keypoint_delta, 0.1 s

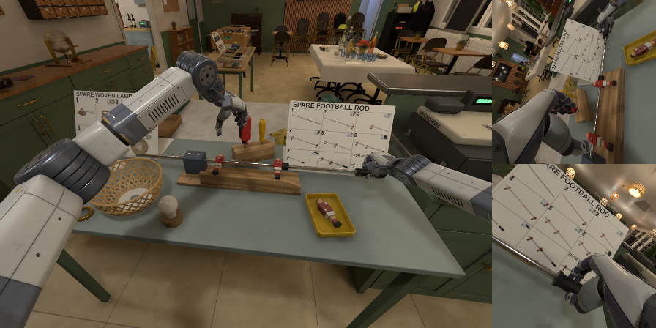R 469 517 611, 0 94 35, 13 -35 93, 22, tips 14 28 124, 23 64 126, 5 65 125, -10 43 55, -22 42 50. L -48 314 586, -16 97 20, -80 0 -60, 68, tips 16 -5 125, 21 -88 125, 5 -88 126, -12 -89 122, -27 -90 109. Base. Head 2 38. Camera 596, 0 62 79, 100 0 0

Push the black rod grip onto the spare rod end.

R502501500502494514499505486t502521493i499488496m500490496r500499500l500500500 L500500500t500500500i500499500m500500500r500500500l500499500
